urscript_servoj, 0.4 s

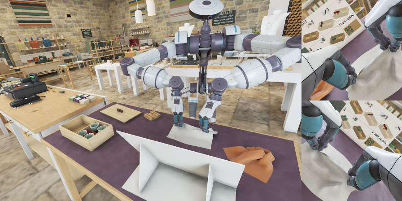R joints 93 56 -96 123 33 -70 82, 637 -181 900, 0 0 -100, 100 -4 0, 0, tips 21 48 154, 32 63 155, 7 61 154. L joints 107 32 -110 109 42 -52 72, 682 -30 900, 1 -1 -100, -90 44 -1, 0, tips 21 -51 153, 31 -62 154, 7 -63 155. Torso joints 503. Base. Camera 1463 -105 1421, -88 -26 -39, -24 97 -11
servoj([1.6146, 0.9741, -1.6669, 2.1386, 0.5784, -1.2209, 1.4290]) # right
rq_move(255) # right
set_thumb([0.021, 0.048, 0.154]) # right
set_index([0.032, 0.063, 0.155]) # right
set_middle([0.007, 0.061, 0.154]) # right
servoj([1.8645, 0.5666, -1.9265, 1.9058, 0.7265, -0.9090, 1.2617]) # left
rq_move(255) # left
set_thumb([0.021, -0.051, 0.153]) # left
set_index([0.031, -0.062, 0.154]) # left
set_middle([0.007, -0.063, 0.155]) # left
set_torso([0.503])
set_base([0.000, 0.000, 0.0000])

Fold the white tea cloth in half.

servoj([1.6869, 0.9934, -1.6363, 2.1803, 0.6693, -1.2611, 1.3891]) # right
set_thumb([0.024, 0.078, 0.141]) # right
set_index([0.028, 0.042, 0.146]) # right
set_middle([0.007, 0.053, 0.149]) # right
servoj([1.9545, 0.5858, -1.9212, 1.9336, 0.8579, -0.8760, 1.1478]) # left
set_thumb([0.025, -0.077, 0.142]) # left
set_index([0.029, -0.046, 0.147]) # left
set_middle([0.007, -0.053, 0.150]) # left
set_base([0.000, 0.000, 0.0001])
